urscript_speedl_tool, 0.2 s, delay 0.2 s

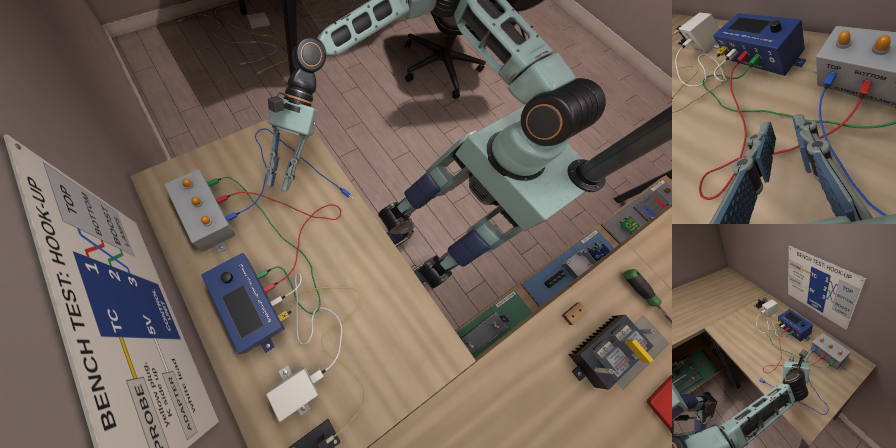R -91 646 370, -24 63 -74, -95 0 30, 26. Camera 744, 7 93 37, 100 -7 0

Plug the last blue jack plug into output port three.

speedl(in_tool([-0.036, -0.056, -0.040, 0.57, -0.01, -0.42]), a=5)
rq_move(205)
